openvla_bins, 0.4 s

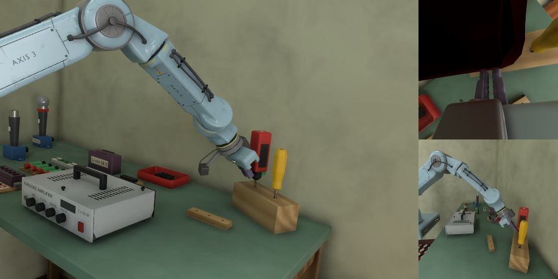R 101 88 919, 49 75 45, 48 20 -86, 7. Base. Camera 352, 10 -98 -18

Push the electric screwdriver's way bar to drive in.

124 127 126 128 128 128 0 128 128 128
